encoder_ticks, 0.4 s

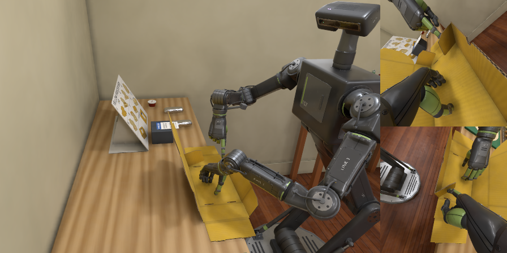R joints 38 39 -42 112 60 -101 -19, 385 -197 887, -17 -43 -89, 29 84 -46, 0, tips 31 81 90, 34 138 103, 5 40 64, -10 37 59, -21 38 54. L joints 38 27 -55 94 57 -58 -37, 472 31 818, 21 1 -98, -17 98 -3, 57, tips 15 -11 124, 21 -83 126, 4 -83 125, -12 -84 122, -28 -86 109. Torso joints 455. Base. Camera 714 904 1565, -14 -87 -47, -99 15 2
2475,2492,1569,3317,2733,899,1828,0,31,81,90,34,138,103,5,40,64,-10,37,59,-21,38,54,2479,2355,1424,3118,2694,1392,1626,57,15,-11,124,21,-83,126,4,-83,125,-12,-84,122,-28,-86,109,455,0,0,2048

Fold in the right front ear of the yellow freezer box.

2414,2563,1629,3321,2755,982,1803,0,31,81,90,26,143,97,5,40,64,-10,37,58,-21,38,54,2474,2351,1417,3104,2690,1395,1619,61,15,-9,124,23,-88,126,4,-83,125,-12,-84,122,-27,-85,109,455,0,0,2048
